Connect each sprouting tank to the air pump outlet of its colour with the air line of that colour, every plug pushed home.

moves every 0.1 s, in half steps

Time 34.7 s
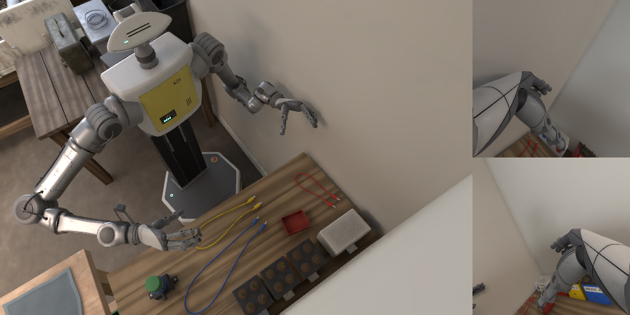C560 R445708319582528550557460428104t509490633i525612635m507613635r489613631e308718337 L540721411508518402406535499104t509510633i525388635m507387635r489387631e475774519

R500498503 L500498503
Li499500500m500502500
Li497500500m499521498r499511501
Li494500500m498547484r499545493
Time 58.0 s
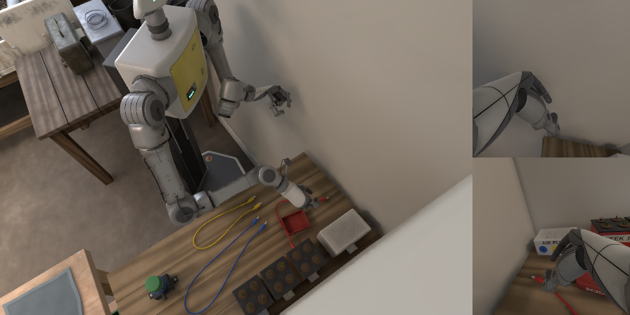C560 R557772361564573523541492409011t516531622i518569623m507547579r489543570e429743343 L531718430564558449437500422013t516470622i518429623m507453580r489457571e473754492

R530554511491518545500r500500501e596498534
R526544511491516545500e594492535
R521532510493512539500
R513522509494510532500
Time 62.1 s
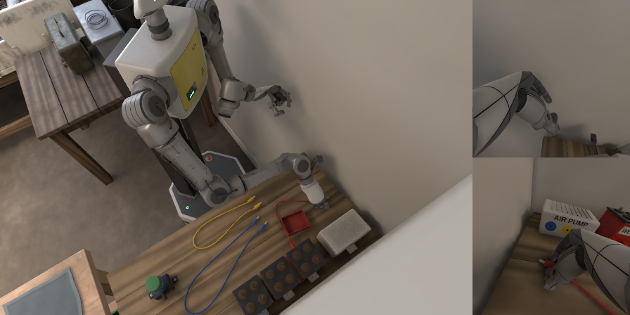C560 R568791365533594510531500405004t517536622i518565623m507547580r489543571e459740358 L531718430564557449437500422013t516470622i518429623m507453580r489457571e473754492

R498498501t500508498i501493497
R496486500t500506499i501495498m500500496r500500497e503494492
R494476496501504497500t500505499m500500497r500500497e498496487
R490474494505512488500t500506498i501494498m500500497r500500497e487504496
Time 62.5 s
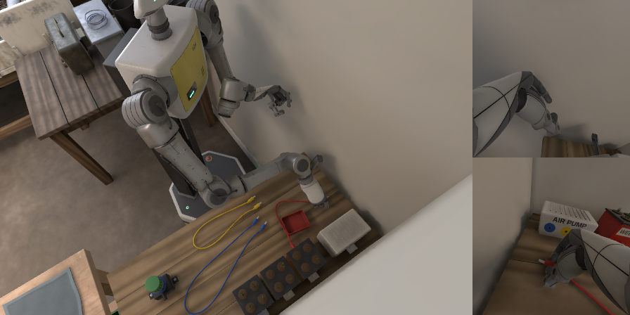C560 R567789364533594510530500405001t518538622i519564622m507547575r489544567e458740357 L531718430564557449437500422013t516470622i518429623m507453580r489457571e473754492

R486480494508520480500t500506498m500500497r500500497e474514506
R481482489510530470500t500507498i501493498m500500497r500501497e466522513
R478482487508538467500t500508498i501492497m500500497r500501497
R475482481505544470500t501510497i502491496m500500497r500501497
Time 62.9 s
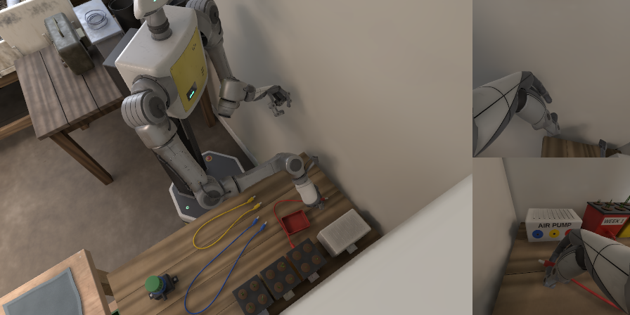C560 R565785361552585507510502401001t518538622i519563623m507547571r489544563e451744359 L531718430564557449437500422013t516470622i518429623m507453580r489457571e473755492

R476484479504548478500t501511496i502489495m500501497
R475486477504552489500t501513495i502488494r500501498
R476486474506554499500t501513494i502487493e529500544
R476488474504556500500t501514494i503486493m500501499r500502499e538494539
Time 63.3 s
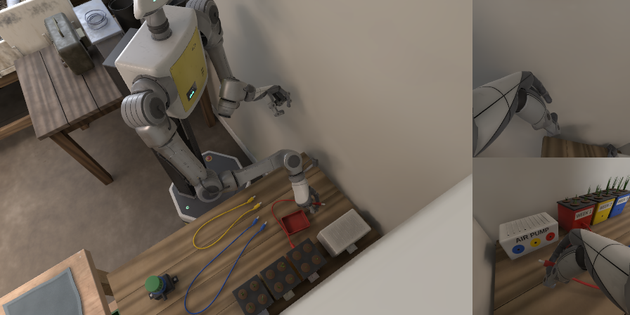C560 R560781355560580490475507404000t518539621i519563623m507548568r489545561e452747368 L531718430564557449437500422013t516470622i518429623m507453580r489457571e473754492

R477490473504556498500t501514495
R481492471504556500500t501514495
R486494471509554504500t501514495
R490494471515548512500t501514495
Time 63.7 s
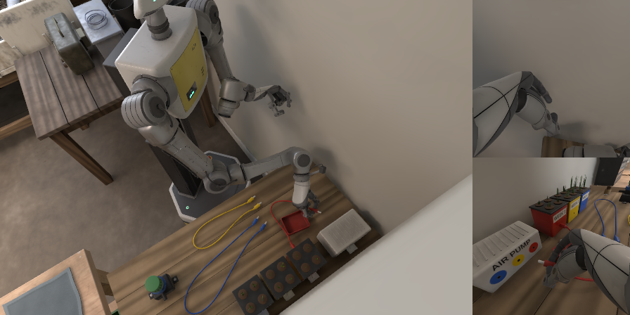C560 R556780348552580471439511421000t518539621i520563623m507549568r489547560e460745376 L531718430564557449437500422013t516470622i518429623m507453580r489457571e473754492

R494496474524542521500t501514495
R499498476529534521500t501514495
R502498481528526520500t501514495
R502498486521520514500t501514495
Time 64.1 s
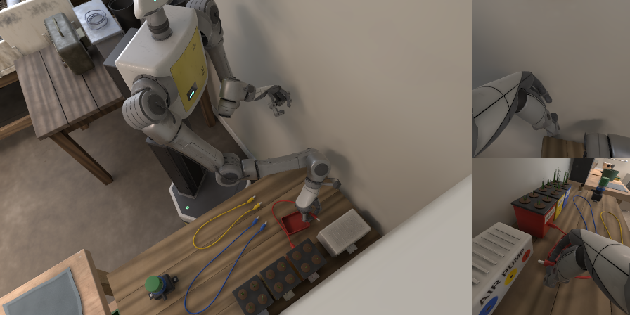C560 R555781343533591476420514442000t518539622i520563623m507549568r489547560e473737378 L531718430564557449437500422013t516470622i518429623m507453580r489457571e473754492

R503500492513512509500t501514495
R501500497507506505500
hold
hold
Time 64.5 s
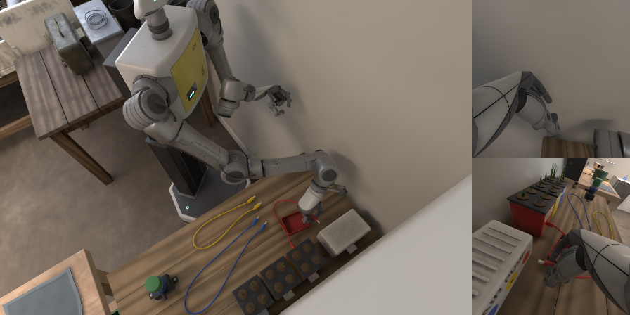C560 R555781342527594481416514448000t518539622i520563623m507549568r489547560e478734378 L531718430564557449437500422013t516470622i518429623m507453580r489457571e473754492

hold
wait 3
R502500495499504498500t503522490i503479488m500500501
R507504487499508498500t504527486i504474483
R510506484499508498500t504528486i505474483
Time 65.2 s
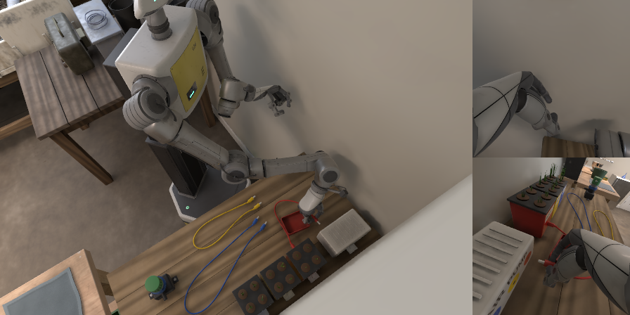C560 R556782341527594479415514450000t518540621i519563623m507549568r489547560e479733378 L531718430564557449437500422013t516470622i518429623m507453580r489457571e473754492

R510506484499508498500t504528486
R508506485499508498500t504527487m500500499
R509506487500508500500t504527486i506474483
R508502489t504527486
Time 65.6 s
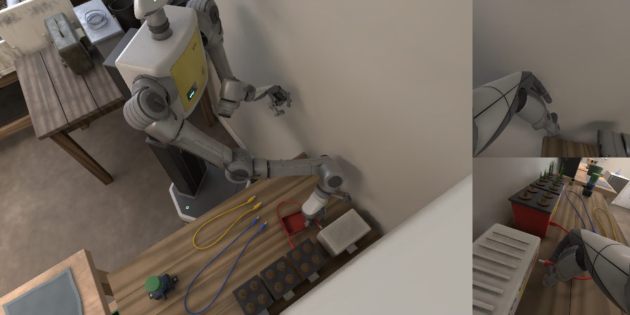C560 R558784337527594477412514455000t518540621i519563623m507549568r489547560e483729377 L531718430564557449437500422013t516470622i518429623m507453580r489457571e473754492

R504498494t504527486
R502498495t504527487
R503498492499500498500t504527487
R505496488t504527487
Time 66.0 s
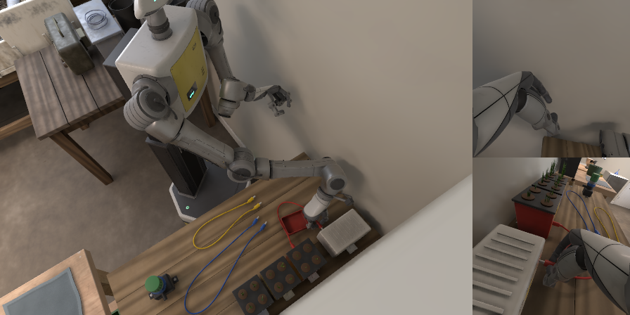C560 R559784335526594477412514455000t518540621i519563623m507549567r489547560e485727377 L531718430564557449437500422013t516470622i518429623m507453580r489457571e473754492

R505496488t504527487
R505498484t504527487
R504498482t504527487
R505496479t504527487
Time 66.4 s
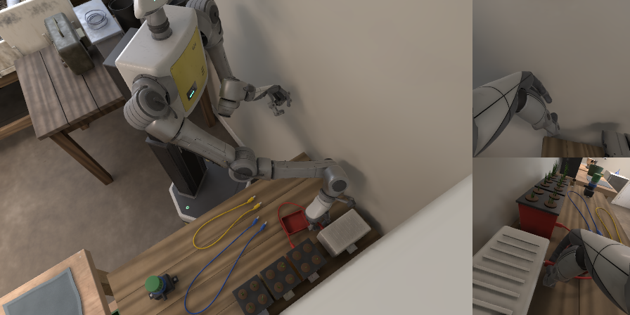C560 R561784333527594477412514455000t518540621i519562623m507549567r489547560e486725376 L531718431564557449437500422013t516470622i518429623m507453580r489457571e473754492

R504498478t504527487
R504498482t504527487
Rt503528487
Rt503528487
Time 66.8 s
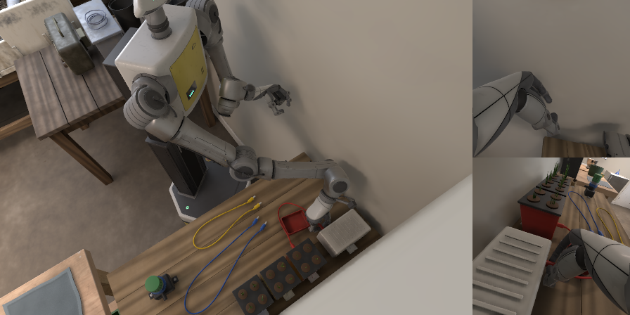C560 R561784333527594477412514455000t518540621i519563623m507549567r489547560e487724375 L531718431564557449437500422013t516470622i518429623m507453580r489457571e473754492

Rt503527487
R502496486t503525489i506475485
R499496494t502522491i504478488
R496494502t501516494i503484492
R496496502t500506498i501494497
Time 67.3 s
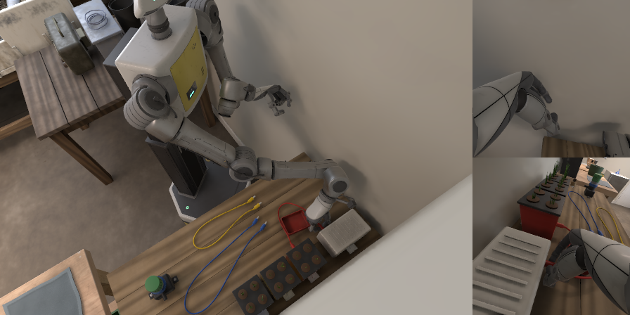C560 R561784333527593477412514455000t518540621i519563623m507549567r489547560e487725376 L531718431564557449437500422013t516470622i518429623m507453580r489457571e473754492

Rt500500499i500500499
Rt500500499
Rt500500499i500500499
Rt500500499i500500499
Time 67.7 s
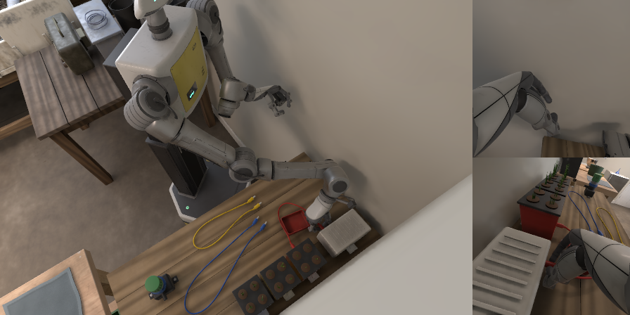C560 R561784333527594477412514455003t518537621i519565623m507549567r489547560e486725376 L531718430564557449437500422013t516470622i518429623m507453580r489457571e473754492

Rt500498500i500502500
Ri500502500
R496494502t500498500
R488484504494496496500t499495500i499505500m500499504r500499503
R479474504485490492500t499495501m500498507r500497506e456540489
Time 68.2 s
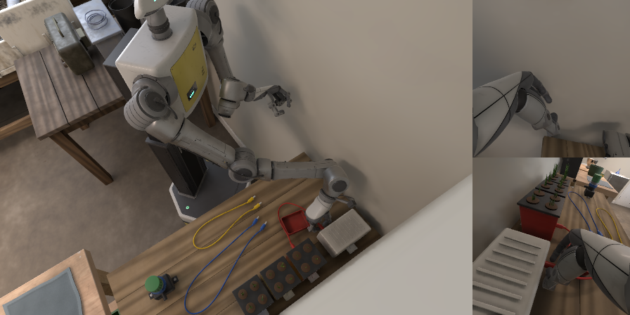C560 R561782333528593476412514454007t517535621i518568623m507548568r489547561e485727376 L531718430564557449437500422013t516470622i518429623m507453580r489457571e473754492

R472478498471480483500m500498508r500497507
R470486493463472476500t500497501m500499507r500498507
R464494491462466470500i500501501m500500506
R461496490466462468500r500500503
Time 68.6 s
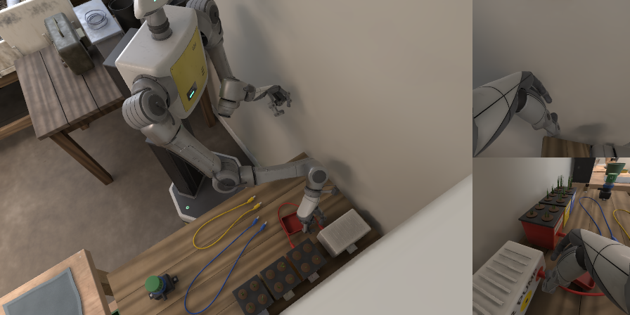C560 R555778331547580463425515436012t516530622i518571623m507546578r489543569e466741371 L531718430564557449437500422013t516470622i518429623m507453580r489457571e473754492

R453498490471456470500r500500502
R445500494477452473500e355546461
R434498498489446483500e351532459
R428496503497442495500e352514443
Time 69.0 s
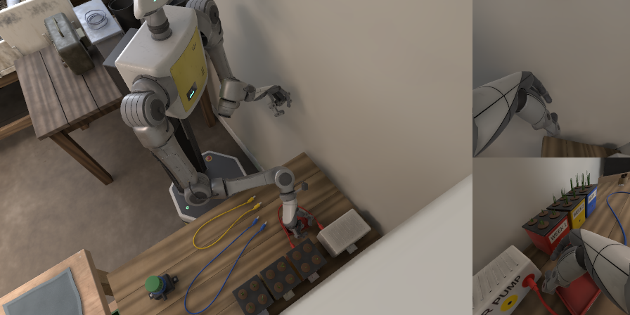C560 R546778330571565472453515413013t516530622i518572624m507547580r489543571e436750363 L531718430564557449437500422013t516470622i518429623m507453580r489457571e473754492

R421496508500438500500e351494427
R413500515500438500500e348476422
R403500525501438497500e344456422
R396500533501438497500e346440426
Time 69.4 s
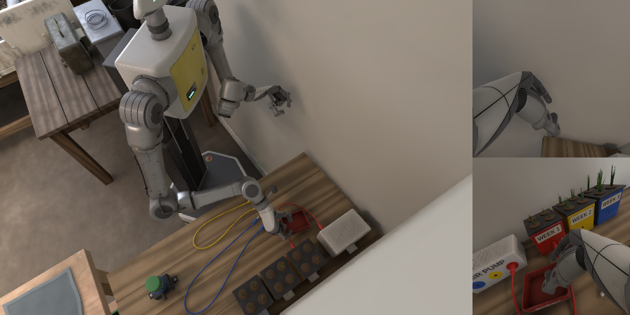C560 R528778334576565505494515401013t516530622i518572624m507547580r489543571e405746348 L531718430564557449437500422013t516470622i518429623m507453580r489457571e473754492

R390502544502438499500e357426431
R389502552501440502500e374414434
R396504555496442511500e406406429
R405510557494444519500e441402424
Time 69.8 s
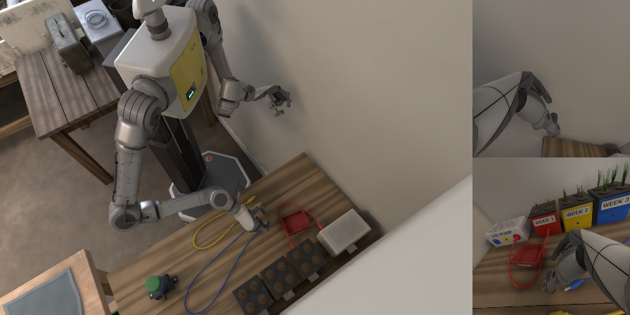C560 R506779345565567535535514407013t516530622i518572624m507547580r489543571e379730334 L530718430564557449437500422013t516470622i518429623m507453580r489457571e473754492

R425514551492450520500e472416431
R446514543492456515500e493434445
R467514532495466512500
R484512522497478508500
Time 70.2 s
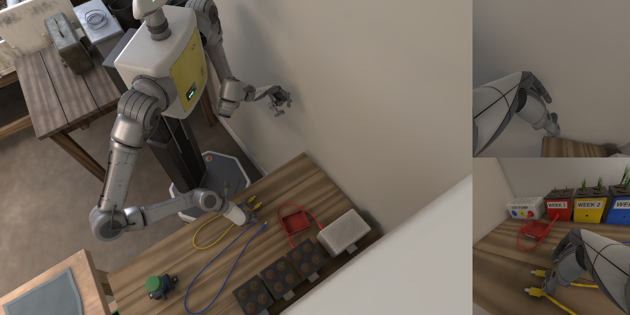C560 R493782354545576548559515421013t516530622i518572624m507547580r489543571e376716323 L531718430564557449437500422013t516470622i518429623m507453580r489457571e473754492

R494506510499488503500
hold
hold
hold
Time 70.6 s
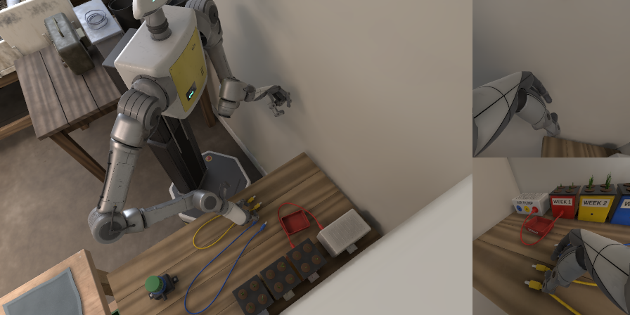C560 R492783355541576550563515424013t516530622i518572624m507547580r489543571e377715321 L531718430564557449437500422013t516470622i518429623m507453580r489457571e473754492

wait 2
R499500503
hold
R499498503
hold
R502498504497500504500
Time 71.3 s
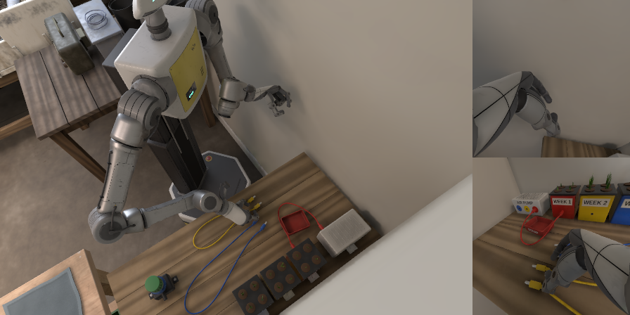C560 R492783355541576550563515424013t516530622i518572624m507547580r489543571e377715321 L531718430564557449437500422013t516470622i518429623m507453580r489457571e473754492

R511504512492498511500
R521510519484496517500t500501500i500498499
R524512521480496523500
R521514519478494527500t500506499i501493498m500500499r500500499
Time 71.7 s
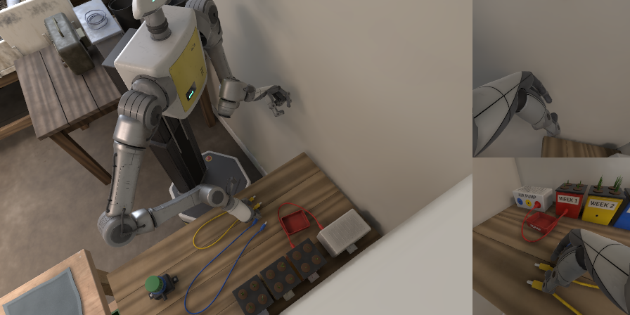C560 R495786357531585543563515424012t516530622i518571623m507547580r489543571e387717319 L531718430564557449437500422013t516470622i518429623m507453580r489457571e473754492

R513512513480494523500t500501500i500499500m500500501r499500500e569508485
R507512510485496519500t500502500i500498500r499500500e552508492
R504510507488498513500t500509498i501492497m500500498r500500498e535508498
R502508504493498508500t500500501i500500501m500501500r501500500
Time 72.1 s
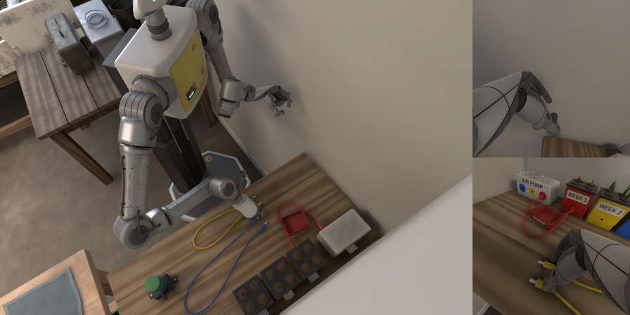C560 R497789359518593533563515424006t517534622i518566622m507546580r489543571e398719317 L531718430564557449437500422013t516470622i518429623m507453580r489457571e473754492

R504504496492498502500
R508502489491500496500i499505502
R509502491485500488500r500500501
R504502498480500483500
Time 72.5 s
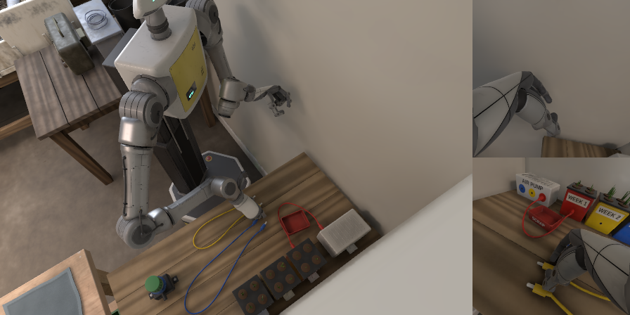C560 R499790357520594527564508424009t517533623i518568624m507547580r490543571e399721318 L531718430564557449437500422013t516470622i518429623m507453580r489457571e473754492

R499502503
R497500504496500496500
hold
hold
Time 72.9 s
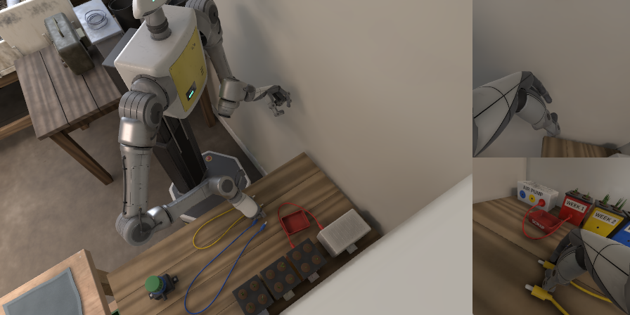C560 R499791357525595521564500423009t517533623i518568624m507547580r489543571e397723321 L531718430564557449437500422013t516470622i518429623m507453580r489457571e473754492

Rt500500499
Rt500502500i500498500
Rt501505500i501495500
Rt500504499i500497499m500500499r500500499
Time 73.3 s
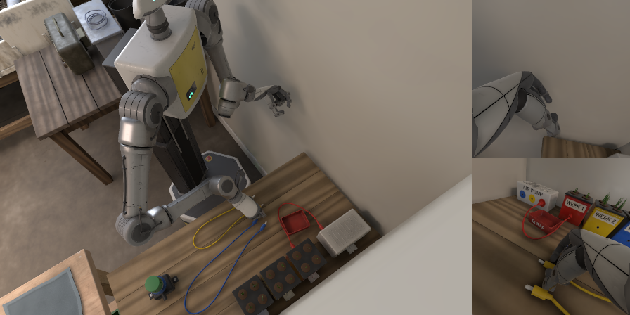C560 R499791356525595521564500423006t517535622i518567624m507547580r489543571e397723321 L531718430564557449437500422013t516470622i518429623m507453580r489457571e473754492

Rt501510497i502491496m500500497r500500497
R499496503t501511496i502489495m500500496
R500486500t501510497r500500497
R499474498499502498500t500509497m500500497r500500497
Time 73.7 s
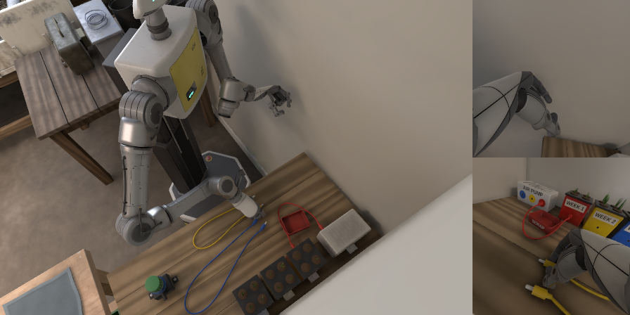C560 R499790356525595521564500423001t518538621i519563622m507547576r489543568e397723320 L531718430564557449437500422013t516470622i518429623m507453580r489457571e473754492

R498468492507508492500t500510497m500500497r500500497
R497468486517516485500t500510497m500500497r500500497e469486496
R495472478525524474500t500510497m500500497r500500497e449490506
R494476474530530467500t500510496m500500497r500501497
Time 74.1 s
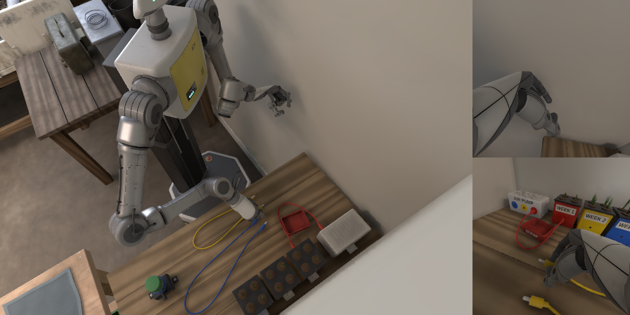C560 R499783353537589528556502417001t518539622i519563623m507548573r490543565e391720320 L531718430564557449437500422013t516470622i518429623m507453580r489457571e473754492

R494482471530536462500t501511496i502489495m500500497r500501497
R494484467528538463500t501513495i502488494m500500497
R494488458522544473500t501514495i502487494m500501497r500501498
R495490451517550485500t501514495e477536552
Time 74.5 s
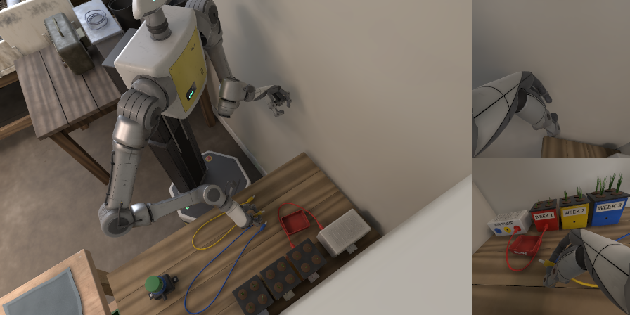C560 R500779346564570530533510406000t518539621i519563622m507548569r489545561e377726331 L531718430564557449437500422013t516470622i518429623m507453580r489457571e473754492

R498492447513556495500t501514495r499502499e502538539
R499494445514558502500t501514495e518544540
R500496446517558503500t501514495e521562568
R497498450517558498500t501514495e525566581
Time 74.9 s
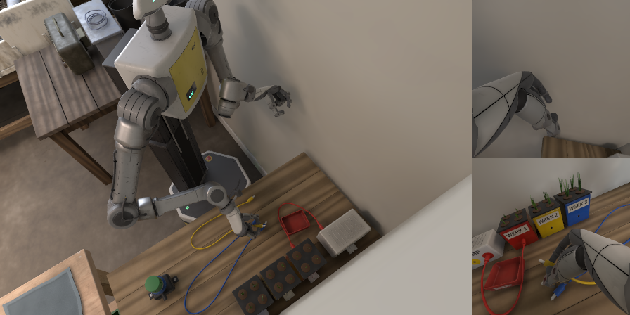C560 R500778334573567512499520402000t518539622i519563623m507549568r489546560e378735341 L531718430564558449437500422013t516470622i518429623m507453580r489457571e473754492

R497502454515558495500t501514495e535572599
R500502455516558492500t501514495e548572608
R501504457521556501500t501514494e569562593
R502506456526550511500t501514494
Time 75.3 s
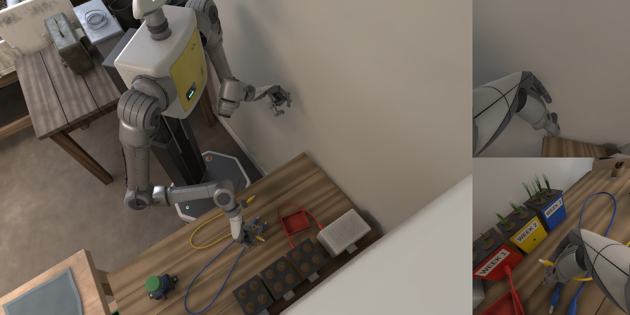C560 R499778323577564490462533414000t518539622i519563623m507549568r489547560e387748360 L531718430564557449437500422013t516470622i518429623m507453580r489457571e473754492

R508508453534542519500t501514494
R510508454540534522500t501514495
R511506463542526521500t501514495
R511506472539518519500t501514495
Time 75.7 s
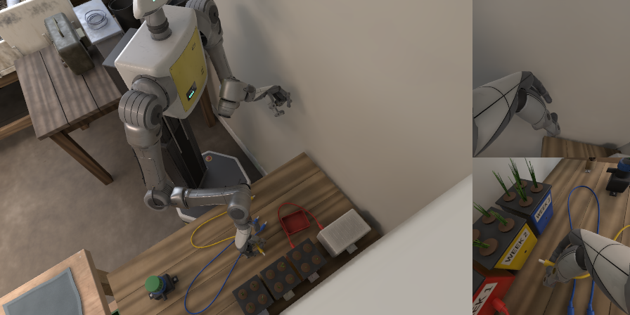C560 R500782311563577489433547442000t518539622i519563623m507549568r489547560e406751360 L531718430564558449437500422013t516470622i518429623m507453580r489457571e473754492

R510504479530510514500t501514494
R506502486521506510500t501514494
R504500494t501514494
Rt501513495
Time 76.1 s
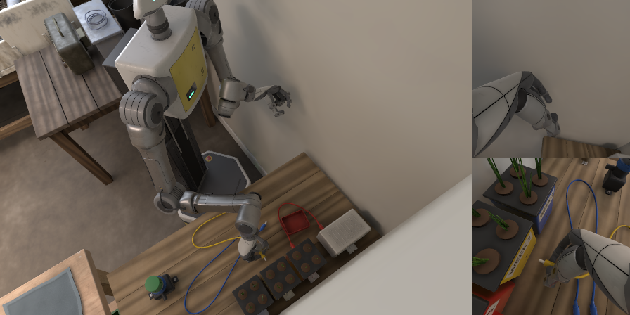C560 R502783308557582499427550454000t518539622i519563623m507549568r489547560e415751357 L531718430564558449437500422013t516470622i518429623m507453580r489457571e473754492

Rt501513495
R500496504500500500500t501514495
Rt501514495
R499498503t501514495
Rt501514494
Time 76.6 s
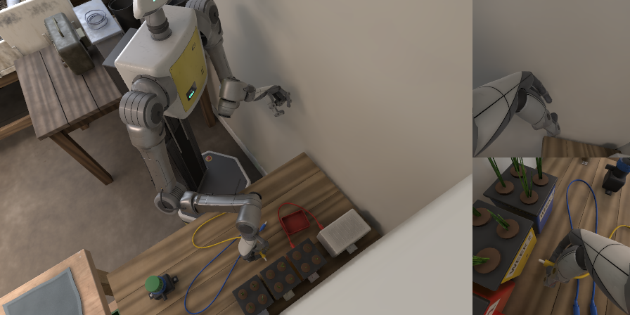C560 R502783308557582499427550454000t518539622i519563623m507549568r489547560e415751357 L531718430564557449437500422013t516470622i518429623m507453580r489457571e473754492

Rt501514494
Rt501514494
Rt501514495
R500498500t501517493i503484491
R504498496t502526488i505476485
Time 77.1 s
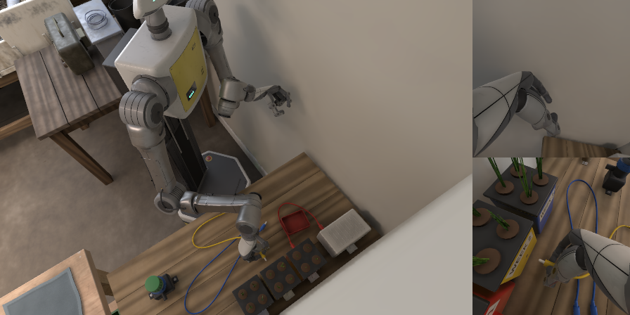C560 R502783308557582499427550454000t518539622i519563623m507549568r489547560e415750357 L531718430564557449437500422013t516470622i518429623m507453580r489457571e473754492

R508498489t503527486i506474483
R511498486t503528485i506473483
R511500486t503528486e512492483
R509498487t503528486
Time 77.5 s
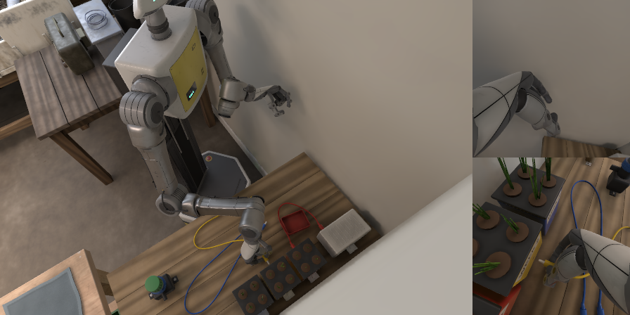C560 R504783305557582499427550454000t518540621i519562623m507549568r489547560e417749354 L531718430564557449437500422013t516470622i518429623m507453580r489457571e473754492

R509498487t503528486
R506498490t503528486
R504498496t503528486
R504498496t503528486
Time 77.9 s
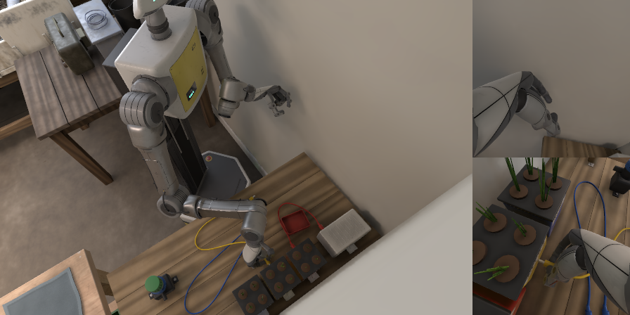C560 R506784302557582499427550454000t518540622i519562623m507549568r489547560e419749352 L531718430564557449437500422013t516470622i518429623m507453580r489457571e473754492

R505496493t503528486
R506496490t503528486
R507496487500500500500t503528486
R509498487t503528486
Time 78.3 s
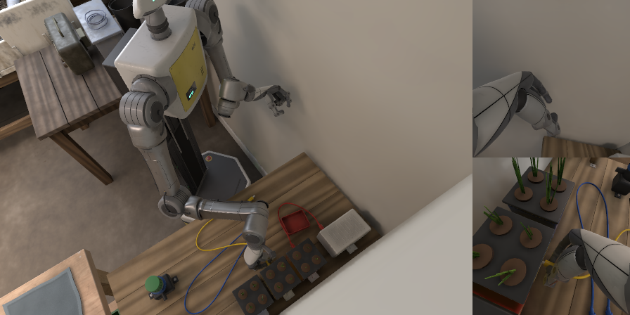C560 R507783300557582499427550454000t518540622i519562623m507549568r489547560e421748351 L531718430564557449437500422013t516470622i518429623m507453580r489457571e473754492

R509498487t503528486
R510496484t503528486
R509496482t503528486
R508496485t503528486
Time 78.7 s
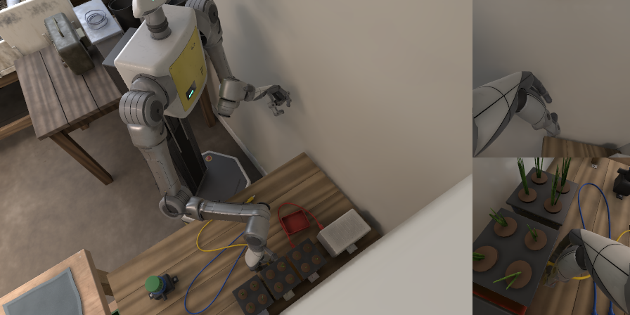C560 R508783299557582500427550454000t518540621i519562623m507549568r489547560e422747350 L530718431564557449437500422013t516470622i518429623m507453580r489457571e473754492

Rt503528486
Rt503528486
Rt503528486 L501500497
R507496487t503526487i505476484
R502496495t502521491i504480489
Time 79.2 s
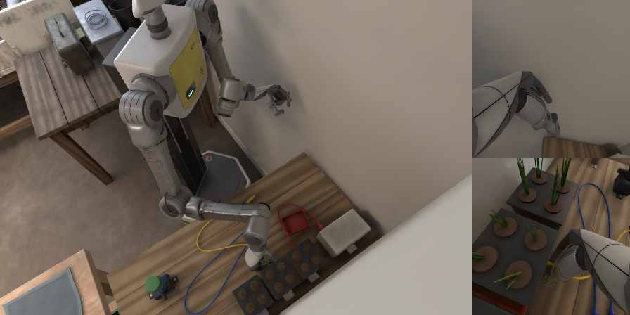C560 R508783299557582499427550454000t518540621i519562623m507549568r489547560e423747350 L531718431564557449437500422013t516470622i518429623m507453580r489457571e473754492

R496494502t501514495i502486493
R496494502t501505498i501495498
Rt500500499i500499500
Rt500500499i500500499
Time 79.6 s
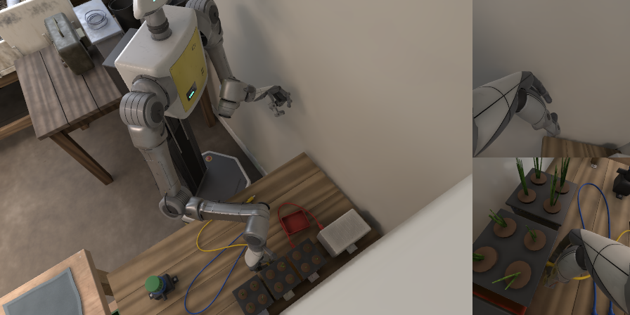C560 R508783299557582499427550454001t518538622i519563624m507549568r489547560e422748351 L531718430564558449437500422013t516470622i518429623m507453580r489457571e473754492

Rt500500499i500500499
Rt500499500i500500499
Rt500497500i500502500
Rt500497500i500503500
hold
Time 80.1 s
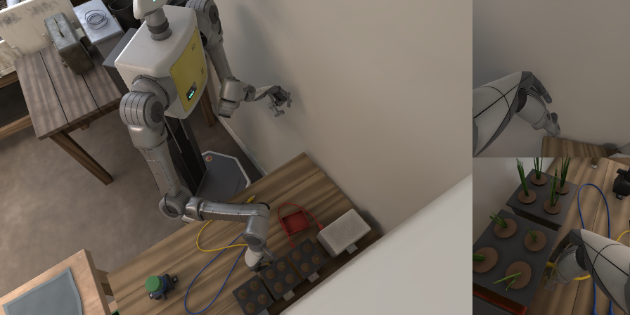C560 R508783299557582499427550454006t517535621i519566623m507549568r489547560e422748351 L531718430564557449437500422013t516470622i518429623m507453580r489457571e473754492

Ri500502500m500499504r500499503
R496496506t499498500i499502500m500498507r501497507
R488482522497500499500t499495501i499505501m500498508r501497507
R480470539490498498500m499500507r500498507e471510513
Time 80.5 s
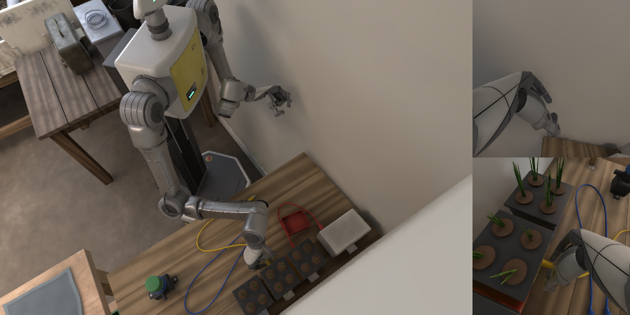C560 R506781301557582498427550453010t517532622i518570624m507546575r489543567e421748352 L531718430564558449437500422013t516470622i518429623m507453580r489457571e473754492

R476468550473492491500m499500505r500500504
R474474551458484483500i500501500r500500503
R476480550453480479500m500500502
R477484548456476475500
